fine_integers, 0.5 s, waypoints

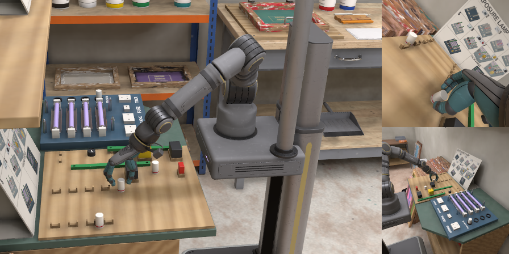R 464 278 42, 0 0 -100, 100 0 0, 31, tips 13 18 104, 18 61 105, 4 61 105. Base. Camera 558 1709 969, -18 -87 -46, -98 17 5
46417,27754,4241,22202,22178,33,3077,1304,1776,10437,1810,6112,10502,377,6114,10520,0,0,0

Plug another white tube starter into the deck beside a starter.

46384,27774,4083,22222,22158,26,1574,1311,2494,10439,1813,5277,10519,378,5173,10537,-2,12,0
